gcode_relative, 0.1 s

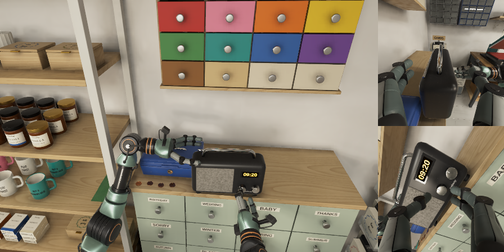R 408 -352 1059, 100 5 0, 2 -50 -87, 37, tips 0 -28 145, 12 27 147, -12 27 147. L 493 -183 1176, 5 -99 -11, -100 -5 0, 109, tips 0 64 146, 12 -63 147, -12 -63 147. Camera -247 -252 1715, 86 11 -50, 12 -99 -2

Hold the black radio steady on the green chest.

T1 G91 G1 X0.0 Y0.0 Z0.0 A0.0 B0.0 C0.0 S37.2
T2 G91 G1 X0.9 Y0.0 Z-8.3 A2.0 B0.1 C0.0 S97.5
T2 M100 (thumb) 0.0 -6.6 0.0
T2 M100 (index) 0.0 6.2 0.0
T2 M100 (middle) 0.0 6.2 0.0
